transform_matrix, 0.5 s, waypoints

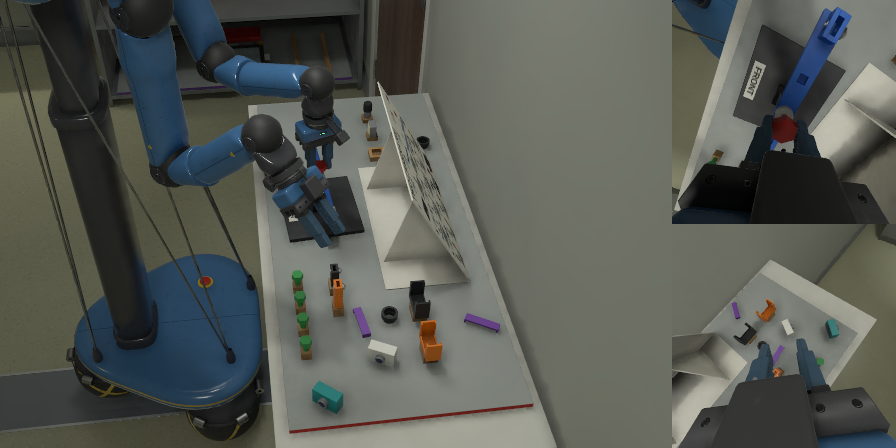R 393 -502 299, 50 -47 -73, -68 -73 0, 33. L 415 -129 157, 1 0 -100, 95 32 0, 30. Base. Camera 257 -1551 1348, 10 71 -70, 99 -13 0
right matrix: 0.536 -0.683 0.496 0.393 -0.500 -0.730 -0.465 -0.502 0.680 0.001 -0.733 0.299; gripper: 0.033
left matrix: -0.318 0.948 0.006 0.415 0.948 0.318 -0.002 -0.129 -0.004 0.005 -1.000 0.157; gripper: 0.030
base: 0.000 0.000 0.000

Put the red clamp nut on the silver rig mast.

left matrix: -0.318 0.948 0.006 0.415 0.948 0.318 -0.002 -0.128 -0.004 0.005 -1.000 0.149; gripper: 0.019
